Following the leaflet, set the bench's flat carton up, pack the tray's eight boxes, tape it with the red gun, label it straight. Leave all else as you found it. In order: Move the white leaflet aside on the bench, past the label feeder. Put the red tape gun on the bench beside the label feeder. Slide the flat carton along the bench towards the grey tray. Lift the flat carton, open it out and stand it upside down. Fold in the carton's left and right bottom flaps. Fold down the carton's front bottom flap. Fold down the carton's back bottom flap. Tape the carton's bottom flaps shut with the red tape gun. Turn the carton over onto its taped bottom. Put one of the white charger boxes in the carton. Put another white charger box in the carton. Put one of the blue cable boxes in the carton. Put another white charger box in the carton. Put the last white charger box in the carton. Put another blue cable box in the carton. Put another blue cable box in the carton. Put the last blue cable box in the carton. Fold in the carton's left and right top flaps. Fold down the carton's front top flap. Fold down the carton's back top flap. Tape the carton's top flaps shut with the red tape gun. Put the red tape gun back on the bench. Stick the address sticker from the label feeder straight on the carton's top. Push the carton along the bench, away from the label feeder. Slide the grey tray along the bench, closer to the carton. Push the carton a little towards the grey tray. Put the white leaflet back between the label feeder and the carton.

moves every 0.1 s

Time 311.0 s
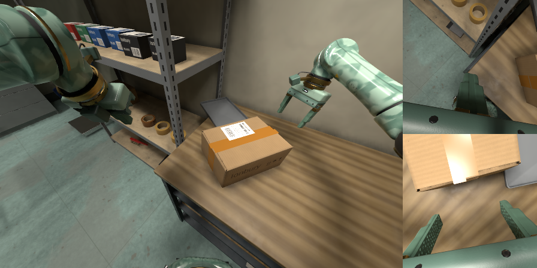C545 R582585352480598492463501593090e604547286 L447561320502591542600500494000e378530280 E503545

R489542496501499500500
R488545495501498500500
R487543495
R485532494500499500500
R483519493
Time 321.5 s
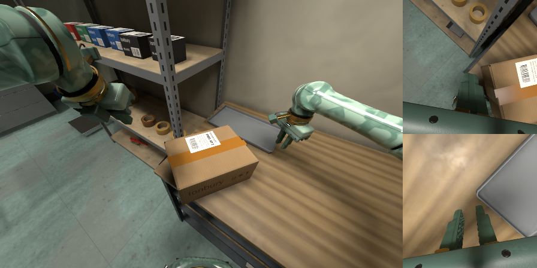C545 R575604334499600499476501597019e616553275 L447561320502591542600500494000e378530280 E503545

R476493463490528513500
R476492463490528513500
R476493463491528513500
R475493463491527513500
R475492464491527513500
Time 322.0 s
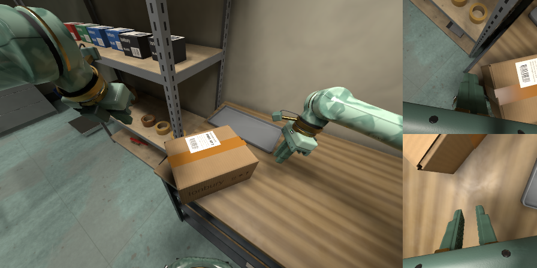C545 R563600316474596490523516596019e623550266 L447561320502591542600500494000e378530280 E503545

R475492464491528513500
R476492465491528513500
R474494466491527512500
R469498468491526512500
R465506475493521510500
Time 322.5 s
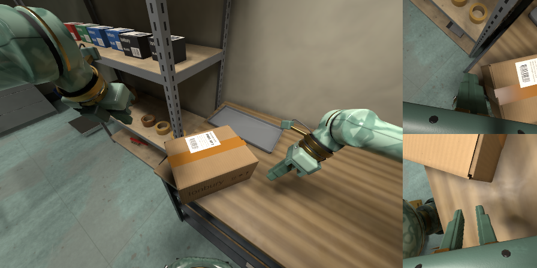C545 R549598298451587495559538571019e630550253 L447561320502591542600500494000e378530280 E503545

R465515487496512507500
R470518495498505504500
R477516499
R486511500
R494504500
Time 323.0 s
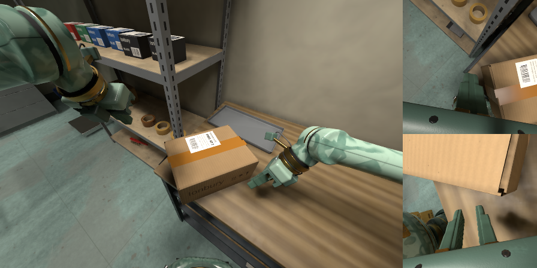C545 R537605296447585496562542566019e627556257 L447561320502591542600500494000e378530280 E503545

hold
hold
R497500504
R493500508
R490500512
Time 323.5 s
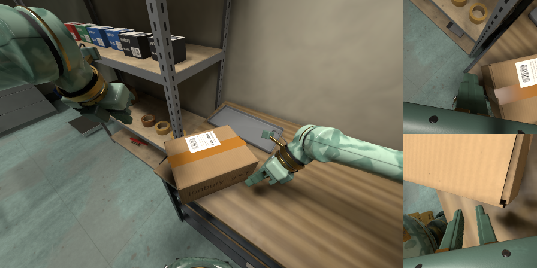C545 R535605298447584496562542566019e626557260 L447561320502591542600500494000e378530280 E503545

R490500514
R494500516
R498499518
R500499520
R500500520
